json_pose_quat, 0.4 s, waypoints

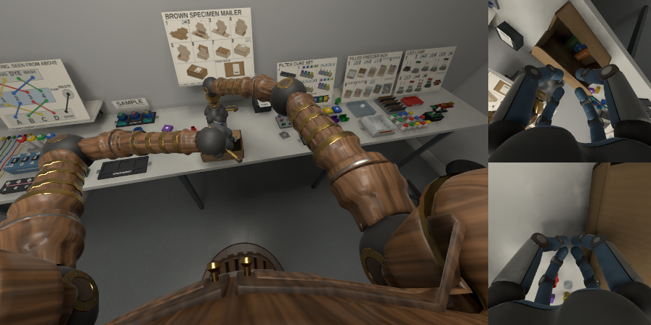R 845 43 59, 2 0 -100, -70 72 -1, 13, tips 0 -17 179, 17 0 179, 0 16 178, -17 -1 178. L 614 34 218, 68 -2 -74, -74 1 -68, 40, tips 0 30 179, 30 0 179, 0 -30 179, -30 0 179. Base. Head -8 56. Camera 110 -9 769, 56 -8 -83, -14 -99 0
{"right": {"position": [0.845, 0.043, 0.059], "rotation": [0.007, -0.377, 0.926, -0.002], "gripper": 0.013, "thumb": [0.000, -0.017, 0.179], "index": [0.017, 0.000, 0.179], "middle": [0.000, 0.016, 0.178], "ring": [-0.017, -0.001, 0.178]}, "left": {"position": [0.614, 0.034, 0.218], "rotation": [0.251, -0.652, 0.666, -0.261], "gripper": 0.040, "thumb": [0.000, 0.030, 0.179], "index": [0.030, 0.000, 0.179], "middle": [0.000, -0.030, 0.179], "ring": [-0.030, 0.000, 0.179]}, "base": [0.000, 0.000, 0.000], "head": [-0.138, 0.969]}

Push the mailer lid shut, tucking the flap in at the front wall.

{"right": {"rotation": [0.008, -0.376, 0.927, -0.002], "gripper": 0.014, "index": [0.018, 0.000, 0.180], "middle": [0.001, 0.016, 0.178], "ring": [-0.017, 0.000, 0.179]}, "left": {"position": [0.613, 0.033, 0.220], "rotation": [0.217, -0.665, 0.679, -0.225], "gripper": 0.071, "thumb": [0.000, 0.048, 0.179], "index": [0.047, 0.000, 0.179], "middle": [0.000, -0.047, 0.179], "ring": [-0.047, 0.000, 0.179]}}
